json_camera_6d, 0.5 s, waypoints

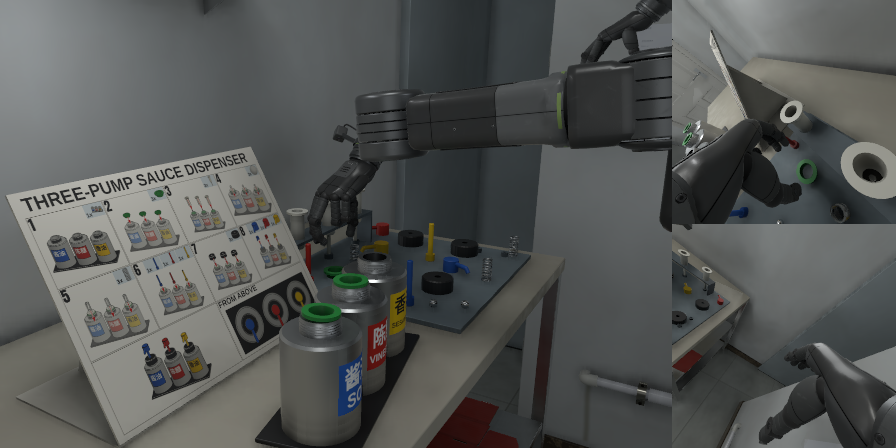R 623 -340 1406, 0 96 27, -83 -16 54, 96, tips 15 -12 123, 21 106 124, 4 106 125, -13 107 122, -28 104 102. L -1 18 1145, -1 96 26, 75 -17 64, 57, tips 15 -11 124, 24 -83 126, 6 -83 125, -10 -40 66, -22 -39 60. Base. Camera 421, 0 -96 -27
{"right": {"position": [0.623, -0.340, 1.406], "rotation": [-0.562, 0.224, -0.796, -0.827, -0.156, 0.540], "gripper": 0.096, "thumb": [0.015, -0.012, 0.123], "index": [0.021, 0.106, 0.124], "middle": [0.004, 0.106, 0.125], "ring": [-0.013, 0.107, 0.122], "little": [-0.028, 0.104, 0.102]}, "left": {"position": [-0.001, 0.018, 1.145], "rotation": [-0.660, -0.203, 0.723, 0.751, -0.171, 0.638], "gripper": 0.057, "thumb": [0.015, -0.011, 0.124], "index": [0.024, -0.083, 0.126], "middle": [0.006, -0.083, 0.125], "ring": [-0.010, -0.040, 0.066], "little": [-0.022, -0.039, 0.060]}, "base": [0.000, 0.000, 0.000]}

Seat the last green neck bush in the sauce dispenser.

{"right": {"position": [0.623, -0.341, 1.405], "rotation": [-0.563, 0.223, -0.796, -0.827, -0.156, 0.541], "gripper": 0.096, "thumb": [0.015, -0.012, 0.123], "index": [0.021, 0.106, 0.124], "middle": [0.004, 0.106, 0.125], "ring": [-0.013, 0.107, 0.122], "little": [-0.028, 0.104, 0.102]}, "left": {"position": [-0.001, 0.085, 1.167], "rotation": [-0.669, -0.202, 0.715, 0.743, -0.180, 0.645], "gripper": 0.057, "thumb": [0.015, -0.011, 0.124], "index": [0.024, -0.083, 0.126], "middle": [0.006, -0.083, 0.126], "ring": [-0.010, -0.040, 0.066], "little": [-0.021, -0.040, 0.059]}, "base": [0.000, 0.000, 0.000]}
